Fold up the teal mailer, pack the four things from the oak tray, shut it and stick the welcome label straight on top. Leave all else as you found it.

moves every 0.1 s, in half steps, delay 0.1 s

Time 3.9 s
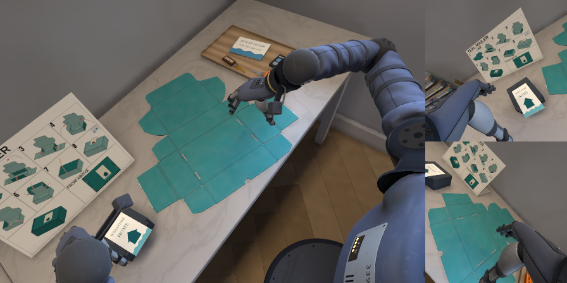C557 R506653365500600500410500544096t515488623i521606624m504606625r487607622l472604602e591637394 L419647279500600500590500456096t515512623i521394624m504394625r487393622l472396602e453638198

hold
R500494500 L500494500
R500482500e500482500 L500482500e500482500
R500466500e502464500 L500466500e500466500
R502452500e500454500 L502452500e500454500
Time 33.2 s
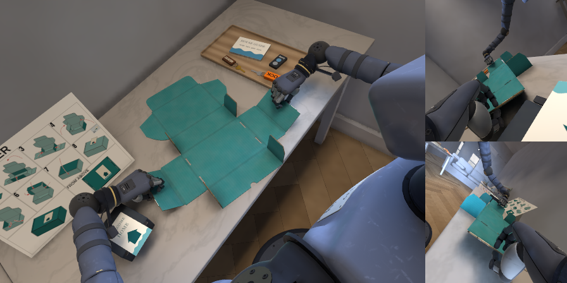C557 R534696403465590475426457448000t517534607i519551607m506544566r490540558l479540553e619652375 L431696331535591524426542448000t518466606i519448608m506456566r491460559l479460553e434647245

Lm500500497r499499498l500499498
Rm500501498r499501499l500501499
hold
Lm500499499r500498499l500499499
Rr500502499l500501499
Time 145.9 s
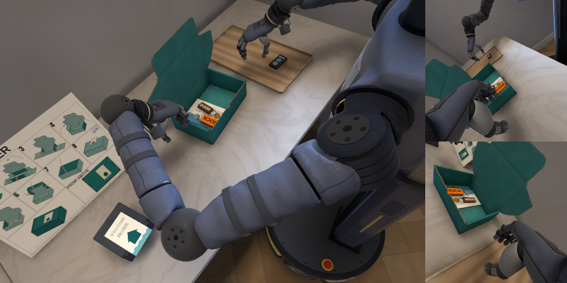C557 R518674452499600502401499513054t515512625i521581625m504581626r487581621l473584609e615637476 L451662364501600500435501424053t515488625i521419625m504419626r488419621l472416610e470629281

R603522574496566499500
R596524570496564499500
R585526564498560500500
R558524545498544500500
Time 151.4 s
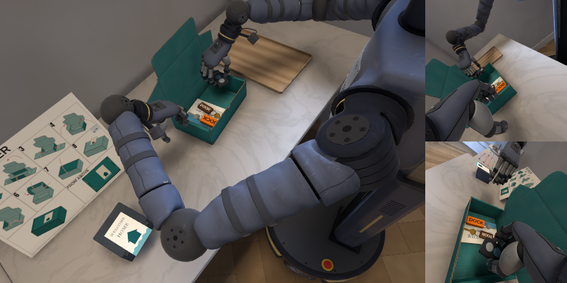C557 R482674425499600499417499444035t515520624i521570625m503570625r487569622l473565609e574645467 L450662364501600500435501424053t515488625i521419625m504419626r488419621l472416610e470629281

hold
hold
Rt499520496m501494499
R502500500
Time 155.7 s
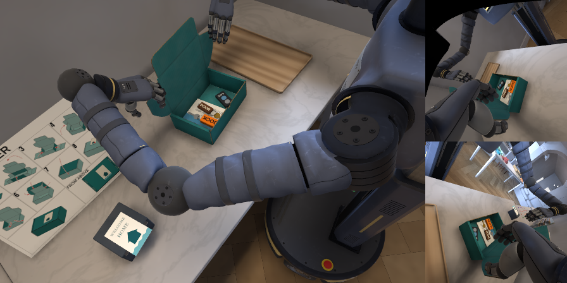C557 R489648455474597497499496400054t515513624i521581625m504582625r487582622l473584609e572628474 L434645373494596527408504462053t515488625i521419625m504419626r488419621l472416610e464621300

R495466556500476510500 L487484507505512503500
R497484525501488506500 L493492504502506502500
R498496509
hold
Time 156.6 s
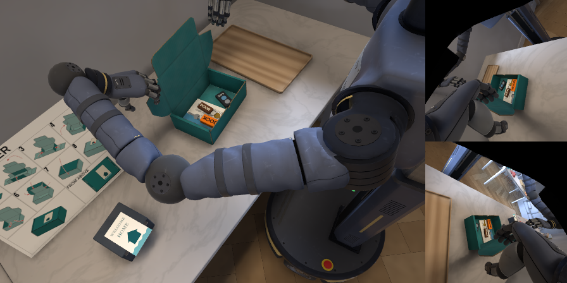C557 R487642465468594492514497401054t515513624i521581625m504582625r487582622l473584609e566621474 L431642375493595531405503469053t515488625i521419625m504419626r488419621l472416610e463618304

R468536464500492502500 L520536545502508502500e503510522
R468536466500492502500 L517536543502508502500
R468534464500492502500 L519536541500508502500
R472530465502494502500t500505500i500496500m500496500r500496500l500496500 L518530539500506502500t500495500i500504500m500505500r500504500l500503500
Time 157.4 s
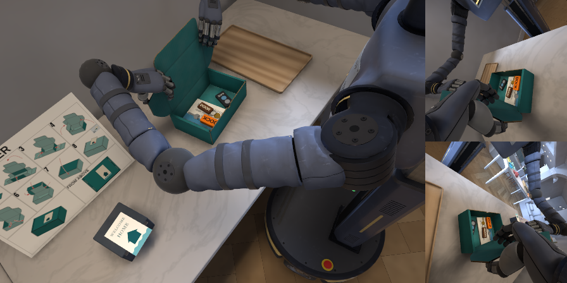C557 R478653453467594493516498401044t515518625i521576625m504576625r487577622l473580609e559627469 L438653389492595532404502471047t515487625i521424625m504425626r488423621l472420609e464623311

R507496484500520498500t500499500i500495500m500495500r500495500l500501500 L518498500498478500500i500505500m500506500r500504500l500504500
R505498483499526496500i500495500m500495500r500495500 L517498503496474499500i500505500m500506500r500504500l500504500
R505498483499528496500i500495500m500495500r500495500 L517498503495474497500i500505500m500506500r500504500l500499500
R507496482499528496500i500495500m500495500r500495500l499501500 L519498502495472497500i500505500m500506500r500504500
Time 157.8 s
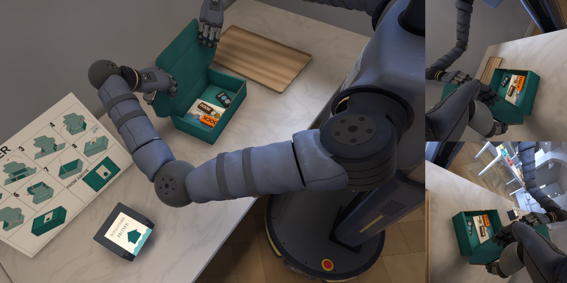C557 R479653450468595498500498400040t514515625i521570625m504570625r487571622l473580609e564629471 L442653389488595528411502455042t515489625i521430625m504433626r488428621l474425609e465626305

R504496481499530494500i500495500m500495500r500495500 L520496506495470497500i500505500m500506500r500504500
R500496480498530492500i500495500m500495500r500495500 L519496510495470497500i500505500m500506500r500504500
R497496478498530492500i500495500m500495500r500495500 L519498510495470497500i500505500m500506500r500504500
R497498478498530492500i500495500m500494500r500495500 L519498510495470495500i500505500m500506499r500504500
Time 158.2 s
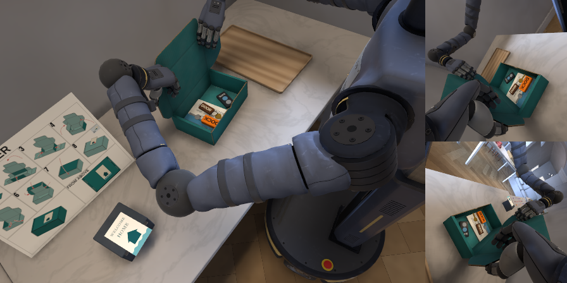C557 R480652446473596504478498402036t514513625i521564625m504564626r488565622l474580609e568630472 L445652390484596521422501437037t514491625i521437625m504441626r488433621l474423609e465628301

R497498478499530494500i500495500m500494500r500495500 L517496511495470495500i500505500m500506499r500504500
R496498480499530494500i500495500m500494500r500495500 L515498513495472497500i500506500m500506500r500504500e498494492
R494498481499528494500i500495500m500494500r500494500 L515498515495472497500i500506500r500504500
R494498481499526496500i500495500m500494500r500494500 L515496513497474496500i500506500r500504500
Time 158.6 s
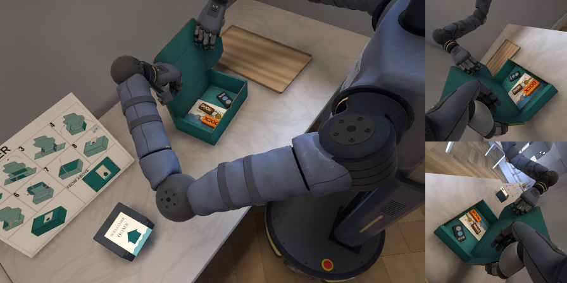C557 R479652443479597508457498410030t513513625i521558625m504557626r488558622l474580609e570631473 L448652392483598514438501422030t515491625i521443626m504448626r488438621l473423609e466628298

R495498487499518496500i500495500m500495500r500494500 L510498510497482496500t501495500i500505500r500505500l499499500
R496498493t502506500m500499500r500494500 L506498507t501486499i500504498m501503498r500512500
R497498495498502498500t502514498i499497498m500499498r500495500 L503498505498498498500t502478497i499506496m501504497r500511500
R499500494500502500500t503522496i499494496m500497497l499500500 L505500505500498500500t502474495i499508495m501505497l499500500
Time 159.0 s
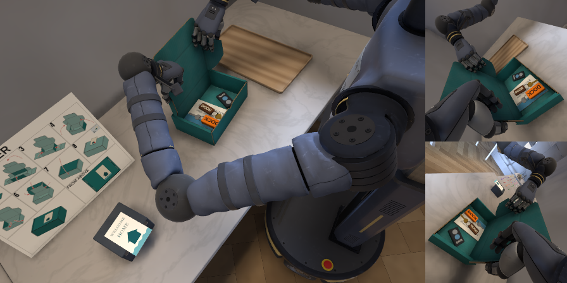C557 R479652440482598509448499415023t513514625i521552626m504552626r488551622l473580609e569631472 L450652393484598511447501415021t515486625i521450625m504451625r488447622l473423609e466627298

R510504490506502509500t503526494i499492495m500496497 L514504497506498509500t501480496i499505497
R523510483512502518500i500494498 L524510487512500520500t501484496i500507499m500506499r500502500
R532516479516500525500t501514496i500495499m500496499r500498500l500499500 L532514479516500527500t500492498i500504500m500504500
R536520476519500531500i500494499m500496500 L538520476519500531500t500495499i500504500m500503500
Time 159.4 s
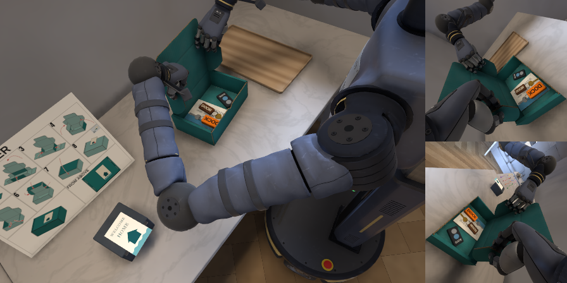C557 R481653438474595515447499415000t516532622i521546622m504548623r488549622l473580609e573633473 L453653392475596516448501415000t516470622i521456622m504455623r488453622l472423609e467629294

R534524477521500532500t501512497i499492498m500495500e570520510 L536526478519500531500t501492498i499505498
R532530479521500532500t501514496i499492497m501494499r501496498e567518507 L535530480519500531500t501489498i499505498
R529534482519500531500t501516496i499491497 L531534481519500533500t502486497i499506498m500502499
R527538482519500531500t501517495r500498499 L529536482519500533500t502484496i500507497m500503499
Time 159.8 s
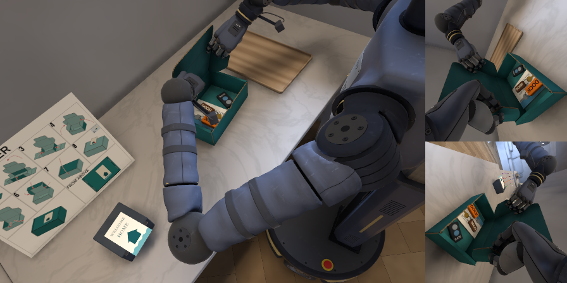C557 R488658434452583528447499415000t516531623i521544623m504545624r488547622l473579609e587637475 L460658388454584529448500415000t515471623i520457623m505456624r488453622l472423609e472634280

R523540485521500530500t501518495 L525540484521500530500t502484495i500508496m500504498
R522544487521502530500t501519494 L524542487521500530500t502482495
R518546488519502531500m500497499 L520544488519500531500t502481494i498506497
R516546490519500531500 L516542490519500531500m501503498
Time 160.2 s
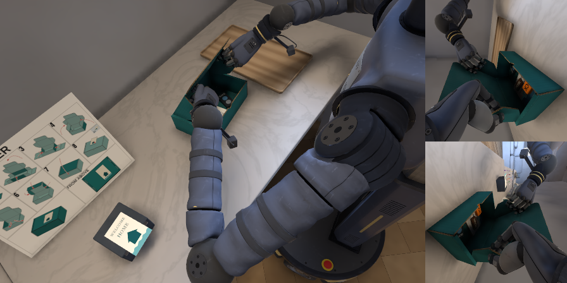C557 R493665430435565540447498415000t516530623i523542623m505544624r487546622l473579609e600644473 L465665385436566540448501415000t515471623i519458622m504457624r488453622l472423609e480640269

R511536494515500521500 L511532494513500524500
R505526497509500512500 L505522497507500515500
R502520500506500511500t502519494i496492496m500497498r501500500 L502518500506500511500t503484496i501505498m500502499
R502520500506502509500r501498499 L504516497506500509500t502487496i502504498m500501499
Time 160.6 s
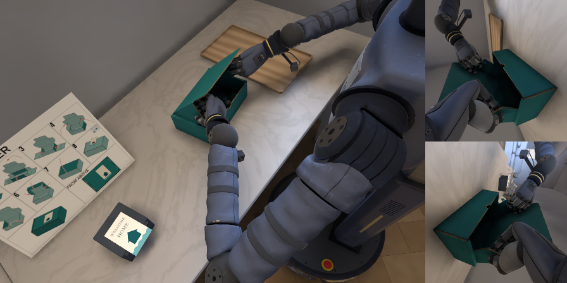C557 R495670429426550544448498415000t516530623i523542623m505544624r487546621l473579609e610651468 L467670384427551545447500415000t515470623i518458622m505456624r488453622l472423609e488646263

R500516502505502505500 L502512498503500505500t503485496i501505498m500502499
R498508502 Lt502483495i500508496m500503498
Lt502486496i499507497
Rt503519494i500492496m500496498r500499500 Lt502484495i499509496m501504498
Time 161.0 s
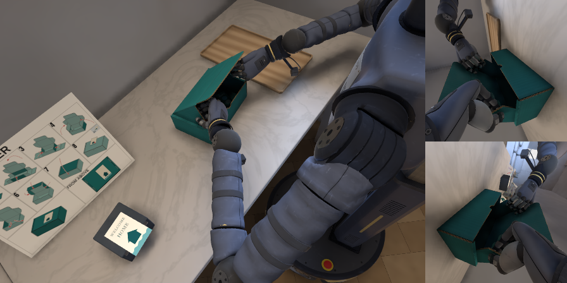C557 R495672428424546546447499415000t515531623i519543623m504545624r488546621l473579609e612654466 L468672383425547547447501415000t515469623i520456623m504455624r488453622l472423609e491649262

Rt502514496i500494497m500497498
R501502504500498500500t501505499i500498499m500499499r500500499 Lt502483495
R503502505t500499500i499501500m500501500r500501500l500501500 Lt502482494
Rt500498500i500502500m500502500r500502500l500503500
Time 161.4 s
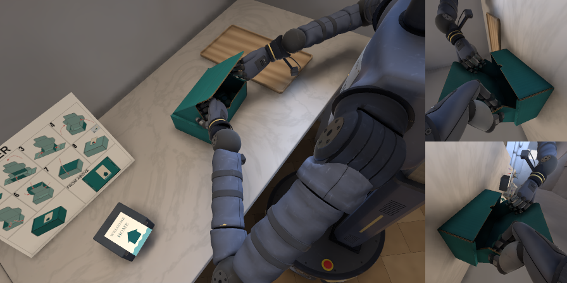C557 R495672429424546546448499415000t515531623i520545624m504546624r488546621l473579609e613653466 L468672383425548547447501415000t516470623i523457623m505456624r488453622l472423609e491649262

R505500503t500499500i500499500m501500500r501500500l500501500
R516492499497500496500t500498500i499500500m500501500r500501500l500502500
R529484494497500495500t500494500i499508500m500508500r499509500l500506500 Lt503482494i496509495
R537480490497500495500t500486500i499524500m500527501r499523500l500514498
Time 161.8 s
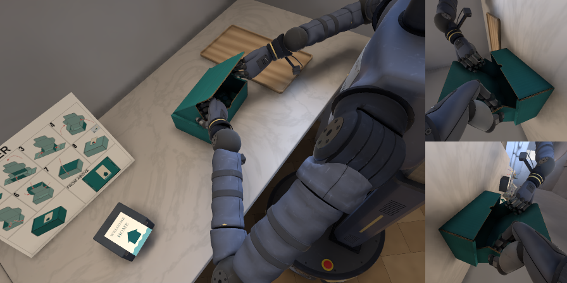C557 R498671428425548545448499415005t515529623i519548625m504549625r488549622l473582609e614652467 L468672384425548547447501415000t516469623i523457623m505456624r488453622l472423609e491649262

R540482496495500497500t500479501i501535498m500533499r500536499l499518495
R543492522487500507500t500481501i502530500r499524500l499514494
R547502547475502517500t500490500i502516500m500513499r500514499l500507497 Lt503489497i498507497m499503498
R538504553463502518500t500499500i502504501l500502499 Lt503488496i498508496m499504498
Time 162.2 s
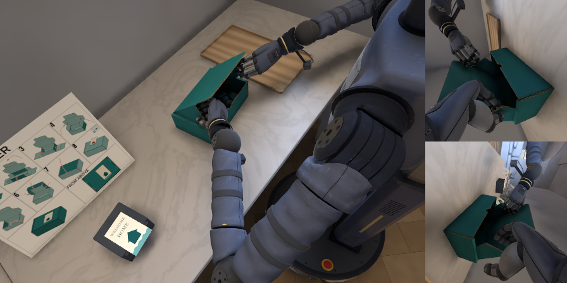C557 R507668431424550542448491415060t515507624i520582624m504581625r487581622l472599605e622646469 L468672384425548547447501415000t516469623i521456623m505455624r488453622l472423609e491649262

R521502543450502513500t500504500r501502500l500499501 Lt503485495i498509495
R498496529434504506500l500496502 Lt503487496i499508496
R484492520422504500500t500502500l500495502 Lt503489497i499507497m501503498
R479488517418504497500l500496502 Lt503487496i497508496m501504498
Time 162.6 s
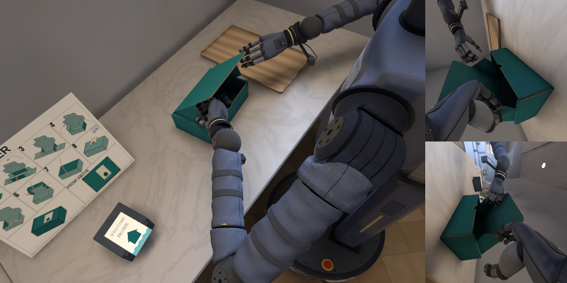C557 R510668438421557521448454428059t515510624i521584625m504584625r488584622l472597606e635638468 L468672384425548547447500415000t516469623i523457623m503455624r488453622l472423609e491649262

R479490517417504495500l500496502 Lt503485496i497510495
R479492517417502495500l500496501 Lt504483495m501505497
R477494515417502495500l500495501
R479494515415504495500l500496501 Lt503485495i499509495
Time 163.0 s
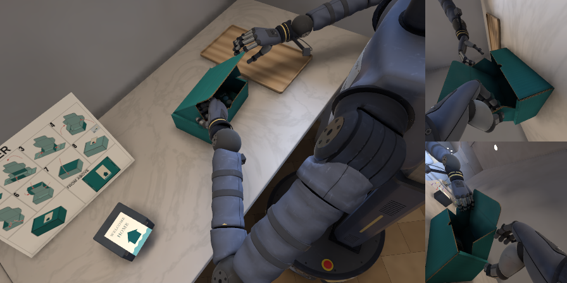C557 R505667440423562484444423469059t515510624i521584625m504584625r488584622l472590609e630635472 L468672384425548546447500415000t516469623i520456623m504455624r488453622l472423609e491649262

R478496513415504495500l500497500 Lt504483494i499510495
R480496512417504495500
R477496509422502496500 Li498511495
R470498492442502498500 Lt503484495
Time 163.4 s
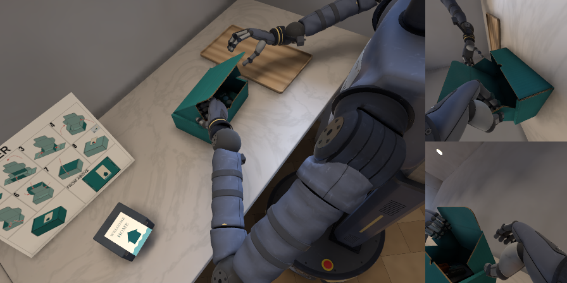C557 R501665442424544452441422521059t515510624i521584625m504584625r488584622l472586609e625638472 L468672384425548546447500415000t516469623i521456623m504455624r488453622l472423609e491649262

R462498473469502498500t500504500i500495500m500496500r500496500l500495500
R464498467487502499500t500505500i500494500r500495500l500494500
R472500471t500505500m500495500r500495500l500494500
R479500476t500504500i500495500m500496500r500495500l500494500
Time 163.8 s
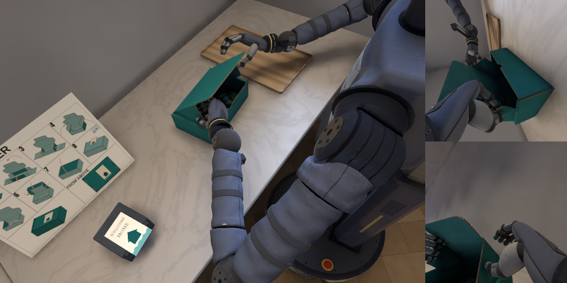C557 R494664436424533444441429538051t515513624i521579625m504580625r488580622l472581609e619647469 L468672384425548546447500415000t516469623i521457623m504455624r488453622l472423609e491649262

R481500479t500504500i500496500m500496500r500495500l500493500
R481500479t500504500i500496500m500496500r500495500l500494500
R484500481t500504500i500496500m500496500r500495500l500494500
R484498483t501504500m500496500r500495500l500494500
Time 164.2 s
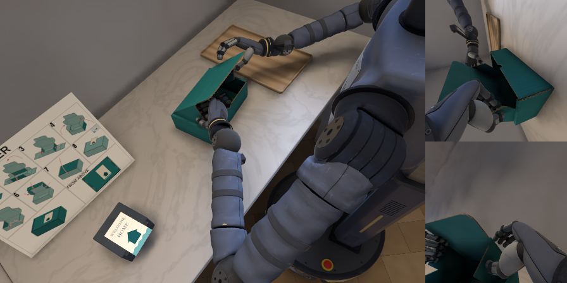C557 R490664432424534444441429538043t514517624i521574625m504575625r488574622l472574609e616651467 L468672384425548546447500415000t516469623i521457623m504456624r488453622l472423609e491649262

R486498482t501499500i500496500m500496500r500495500l500495500
R487496484m500496500r500495500l500495500 Lt504483494i498511494
R487496486i500497500m500496500r500495500l500495500
R489496488i500497500m500496500r500495500l500495500
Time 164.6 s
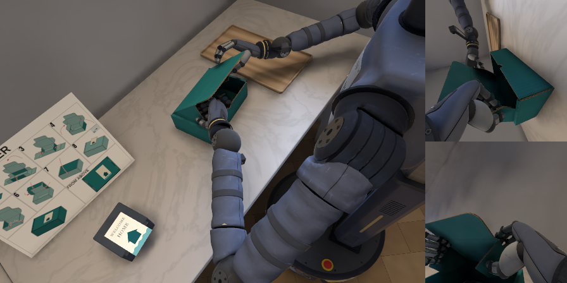C557 R487663429424534444441429538039t514516624i521570625m504570625r488568622l472567609e614655465 L468672384425548546447500415000t516469623i521457623m504456624r488453622l472423609e491649262

R490496492i500497500m500496500r500495500l500495500 Li499510495
R492496493i500497500m500496500r500495500l500495500
Ri500497500m500496500r500495500l501495500
Ri500497500m500496500r500495500l501495500
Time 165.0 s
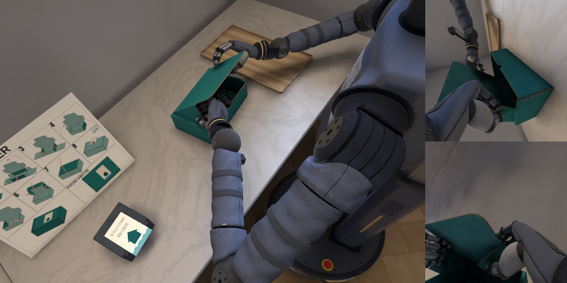C557 R486663427424534444441429537036t514515624i521566625m504565625r488562622l472560609e612657463 L468672384425548546447500415000t516469623i520457623m504456624r488453622l472423609e491649262

Ri500497500m500496500r500494500l500495500
Ri500497500m500496500r500494500l500496500
Ri500497500m500496500r500494500l500496500
Ri500497500m500496500r500497500l501500500 Lt503487496i499508496m500503498
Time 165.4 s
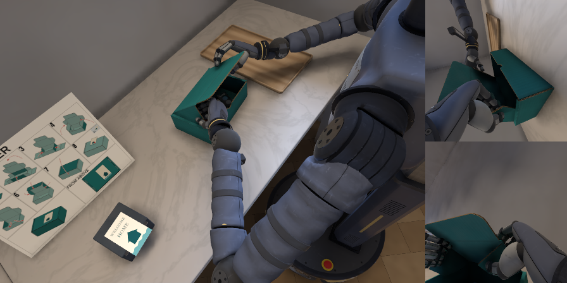C557 R486663427424534444441429538031t514515624i521563625m504560625r488555622l472555609e612657463 L468672384425548546447500415000t516469623i520457623m504456624r488453622l472423609e491649262

Ri500497500m500496500r500500499 L502500498t501496499i500503499m500501499
Ri500497500m500496500l500501500 L503500495t500501500i500499500m500499500r500499500l500499500
Ri500496500m500496500 L501500496t500502500i499498501m500498500r500497500l500497500
Rm500496500 L503498495t501500500i499500500m501500500r500499500l500499500
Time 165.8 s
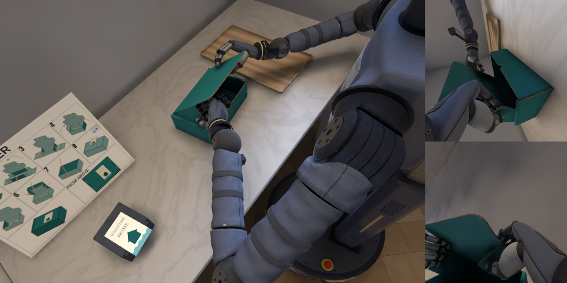C557 R486663427424534444441429537027t514515624i521559625m504556625r487555622l473555609e612657463 L468672383425548546447500415001t516471623i521455624m504454624r488453622l472422609e491649262

Ri500496500m500498500 L512492487500500498500t500501500i500499500m500499500r500498500l500498500
Ri500496500m500501500 L520484477497500496500t500505500i500493500m500492500r500492500l500494500
Ri500496500 L525478472497500495500t499514501i501475501m500475501r500480501l500486498
Ri500496500 L522480467499498494500t499521501i501463498m500469501r500472501l500481495
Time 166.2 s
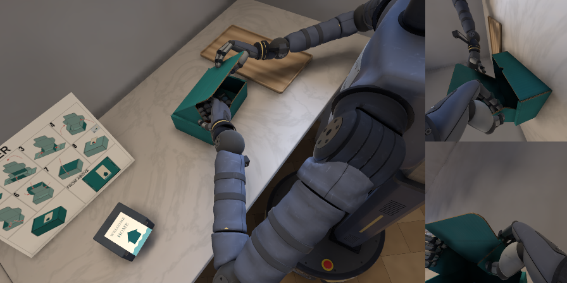C557 R486662427424534444441429538025t514515624i521555625m504555626r487556622l472556609e612657463 L471670380426550546447500415009t516474623i520451625m504449624r488447621l472417610e491647259

Rt501514499i500497499m500497499l500499500 L500492451512498491500t500524501i500463499m500470501r500472500l500482493
Rt503530494i499489495m500492497r500497499 L477500437524498489500t500515500i500480500m500482500
Rt504543485i498482490m500489494r501495498l501497499 L466484446522494479500t500505499i500494501r500489499l500497498
Rt504537485i498479488m501487493r501492497 L464458467512488469500t500497500l500501501
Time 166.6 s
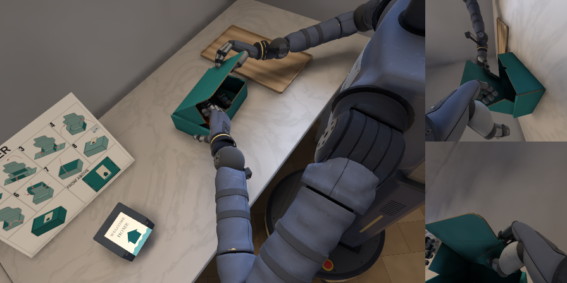C557 R485662427424534444441429538007t516530623i521551624m504553625r487554621l472555609e612657463 L470668369430551550449513415069t515498625i521412624m504415626r488416622l472397603e496638248

Rt503531486i497478488m501485493r501497499 L462436496498482462500t500495500l500503502
Ri497477489 L464424516489480457500t500497500l499503502
Rr500497499 L470416525484478452500l500504502
Ri497477488 L474408530482472444500m499498500l500505502
